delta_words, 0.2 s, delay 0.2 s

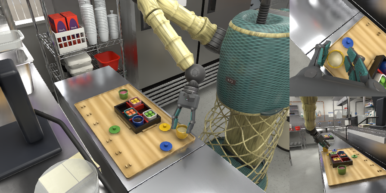R 132 666 719, -28 78 -56, -90 0 43, 52. Base. Camera 739, -2 57 82, 100 4 0

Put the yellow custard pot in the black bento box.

R left 35 up 49 away 34 ccw 3 close 6 B500500500
